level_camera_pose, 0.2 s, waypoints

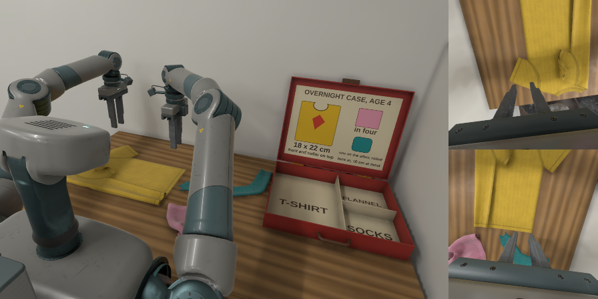R -153 510 967, 0 100 0, 28 0 96, 30. L -425 509 1121, 0 100 0, -28 0 -96, 36. Base. Camera 651, 3 48 88, 100 -6 0
R462627492500600500528500596030 L394627530500600500472500404036 B500500500

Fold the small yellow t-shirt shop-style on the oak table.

R462632493500600500528500596030 L394631532
